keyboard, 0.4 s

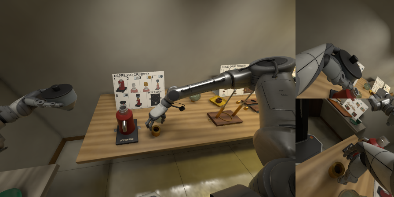R 56 522 374, 1 100 -1, -90 0 -44, 73, tips 11 6 134, 26 96 136, 7 95 135, -11 44 71. L -383 271 350, 92 15 36, 37 0 -93, 98, tips 9 6 133, 25 -109 135, 7 -107 135, -11 -107 132. Base. Head -13 39. Camera 609, 0 63 77, 100 0 0

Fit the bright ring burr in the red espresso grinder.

R> f6 L> x15
